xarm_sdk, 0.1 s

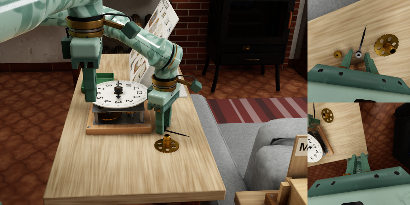R 456 -134 1002, 0 0 -100, 0 -100 0, 14. L 625 80 794, 0 1 -100, -49 -87 -1, 36. Base. Camera 534 -768 1304, 7 89 -46, 100 -7 1
right.set_servo_cartesian([456.3, -133.7, 1001.7, -180.0, 0.2, 0.0])
right.set_gripper_position(106)
left.set_servo_cartesian([624.6, 80.3, 794.3, -179.5, 0.1, -29.6])
left.set_gripper_position(279)
base.move(0.0, 0.0, 0.0)

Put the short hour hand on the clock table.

right.set_servo_cartesian([455.4, -127.4, 1000.1, -177.1, -0.3, -0.5])
left.set_servo_cartesian([624.8, 81.2, 798.6, -179.5, 0.1, -29.6])
base.move(0.2, -0.1, 0.0)
